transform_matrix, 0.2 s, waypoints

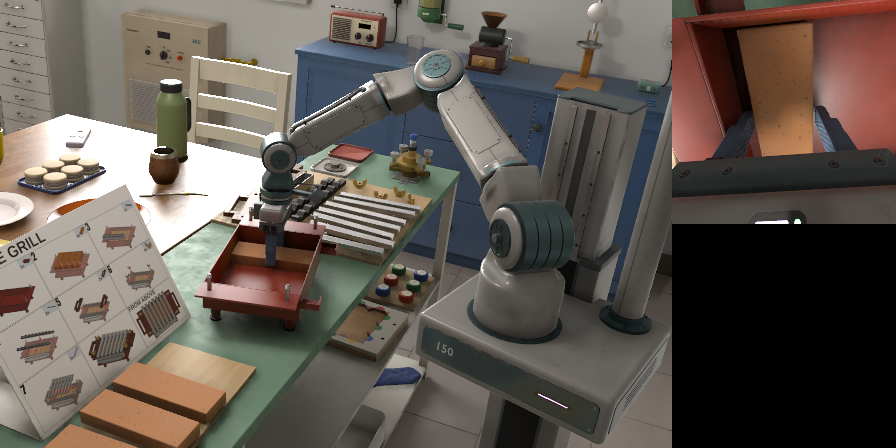R 101 -533 61, 0 1 -100, 86 51 0, 67. Base. Camera 1155 413 802, -72 -54 -43, -63 78 7
matrix: -0.510 0.860 0.000 0.101 0.860 0.510 0.005 -0.533 0.005 0.002 -1.000 0.061; gripper: 0.067
base: 0.000 0.000 0.000

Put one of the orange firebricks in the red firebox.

matrix: -0.510 0.860 -0.005 0.101 0.860 0.510 -0.001 -0.533 0.002 -0.005 -1.000 0.062; gripper: 0.077
